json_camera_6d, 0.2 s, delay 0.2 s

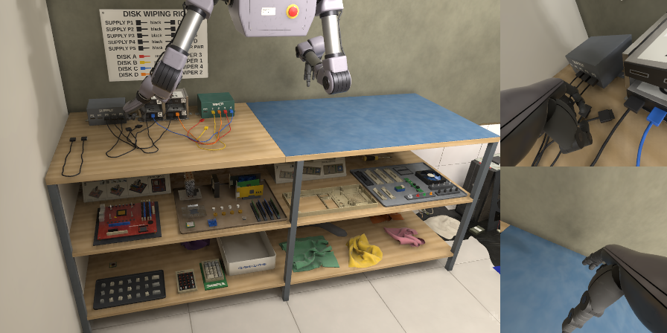R 288 -427 1972, -4 88 48, 8 -47 88, 96, tips 15 -12 123, 26 105 124, 5 106 125, -16 106 122, -40 102 103. L -521 -207 1810, 0 79 62, 100 5 -7, 5, tips 15 -32 108, 22 -61 109, 5 -43 74, -11 -40 66, -27 -38 60. Base. Camera 736, 3 -88 -47
{"right": {"position": [0.288, -0.427, 1.972], "rotation": [-0.996, -0.069, 0.053, 0.079, -0.472, 0.878], "gripper": 0.096, "thumb": [0.015, -0.012, 0.123], "index": [0.026, 0.105, 0.124], "middle": [0.005, 0.106, 0.125], "ring": [-0.016, 0.106, 0.122], "little": [-0.040, 0.102, 0.103]}, "left": {"position": [-0.521, -0.207, 1.810], "rotation": [0.084, -0.616, 0.783, 0.996, 0.053, -0.066], "gripper": 0.005, "thumb": [0.015, -0.032, 0.108], "index": [0.022, -0.061, 0.109], "middle": [0.005, -0.043, 0.074], "ring": [-0.011, -0.040, 0.066], "little": [-0.027, -0.038, 0.060]}, "base": [0.000, 0.000, 0.000]}

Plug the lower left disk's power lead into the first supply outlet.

{"right": {"position": [0.288, -0.427, 1.972], "rotation": [-0.996, -0.068, 0.054, 0.079, -0.473, 0.878], "gripper": 0.096, "thumb": [0.015, -0.012, 0.123], "index": [0.026, 0.105, 0.124], "middle": [0.005, 0.106, 0.125], "ring": [-0.016, 0.106, 0.122], "little": [-0.040, 0.102, 0.103]}, "left": {"position": [-0.536, -0.188, 1.809], "rotation": [0.170, -0.607, 0.777, 0.985, 0.094, -0.142], "gripper": 0.005, "thumb": [0.015, -0.031, 0.108], "index": [0.022, -0.060, 0.109], "middle": [0.005, -0.043, 0.074], "ring": [-0.011, -0.040, 0.066], "little": [-0.027, -0.038, 0.060]}, "base": [0.000, 0.000, 0.000]}
